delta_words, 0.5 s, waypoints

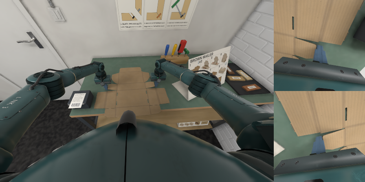R 160 565 513, 1 100 0, -100 1 -8, 0. L -247 565 479, -1 100 -1, -100 -1 -9, 0. Base. Head -4 51. Camera 586, 0 78 62, 100 0 0

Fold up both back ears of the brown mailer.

R left 47 up 43 near 3 tipaway 0 L right 47 up 43 away 5 tipaway 0 open 1 B500500500
